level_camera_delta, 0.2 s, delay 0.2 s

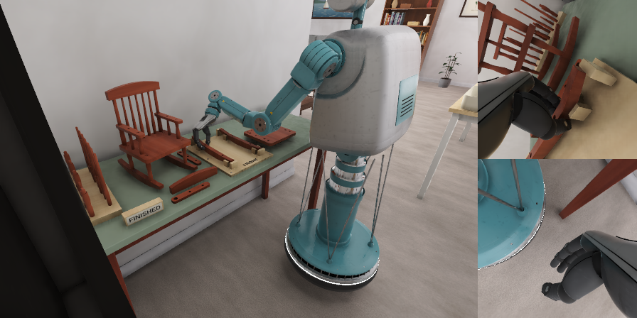R 686 874 1190, 50 74 -45, -56 67 49, 30, tips 15 24 124, 21 69 125, 4 69 125. L -153 502 1013, 15 92 -35, 71 14 69, 12, tips 15 -32 124, 22 -58 125, 4 -60 125. Base. Camera 1260, 0 49 87, 100 0 0

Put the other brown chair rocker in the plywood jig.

R500500500500500500501t500500500i500500500m500500500 L504505496500500499488t503473490i499516493m501509496 B500500500
